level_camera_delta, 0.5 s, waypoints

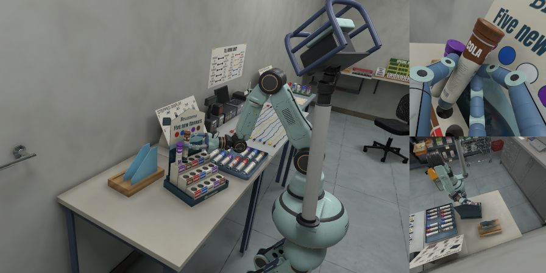R -18 618 1270, -99 2 -14, -14 2 99, 18, tips 0 -36 152, 7 2 146, -7 2 147. Base. Camera 853, 4 41 91, 99 -11 0

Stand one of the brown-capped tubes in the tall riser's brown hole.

R503517504502500498485t500511498i498494497m502494498 B500500500
